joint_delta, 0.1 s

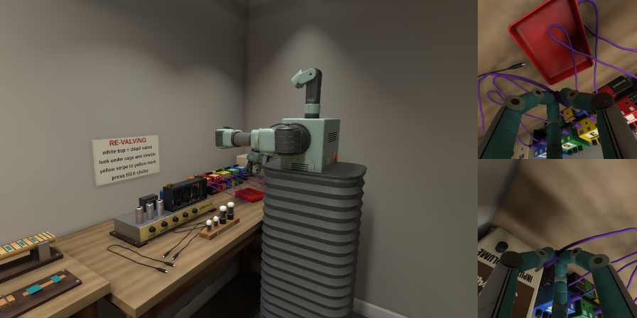R joints 105 69 -122 80 -101 73 66, 514 -531 104, 20 5 -98, -20 98 1, 5, tips 0 -13 145, 6 7 143, -4 8 143. L joints 87 -11 -92 92 -142 109 147, 420 -174 131, 24 -5 -97, 19 98 0, 7, tips 0 12 145, 7 -9 143, -4 -9 143. Torso joints 422. Base. Camera -313 1092 482, 54 -83 -17, -84 -54 1

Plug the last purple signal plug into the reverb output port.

R438467515446535449492533t500533475i469478466m531476464 L489500492500492492506513t500475485i476519479m521520479 B500500500
